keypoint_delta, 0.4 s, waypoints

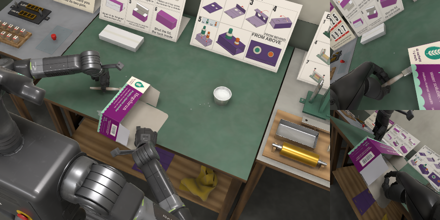R -75 1182 698, -6 98 21, 0 -21 98, 0, tips 32 78 95, 29 110 121, 5 40 64, -10 38 59, -22 37 54. L -235 1132 941, 0 98 -21, -2 -21 -98, 8, tips 15 -35 124, 24 -58 125, 6 -58 124, -10 -42 56, -22 -42 51. Base. Camera 1976, 1 81 59, 100 -1 0

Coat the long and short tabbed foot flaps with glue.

R500503500501501496501502496t500500501i499492502m500500500r500500500l500500500 L525503491500502509500499492t501489497i499506498m500505498r500501501l501502501 B500500500
